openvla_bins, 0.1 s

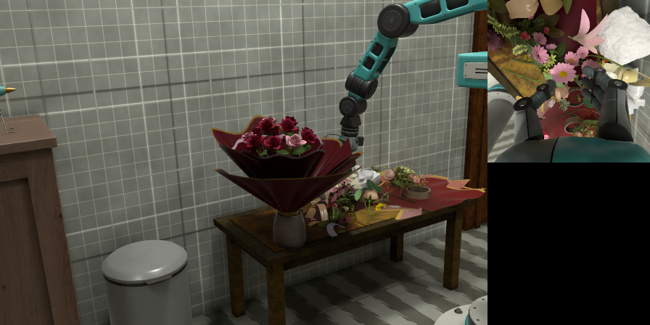R 358 21 1655, -5 94 35, -19 -35 92, 37, tips 0 -26 122, 19 26 124, 0 25 124, -19 25 124. Camera 604, -6 -97 -25

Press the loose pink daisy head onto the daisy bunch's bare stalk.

128 132 128 128 128 128 132 128 128 128 128 128 128 128 128 128 128 128 128
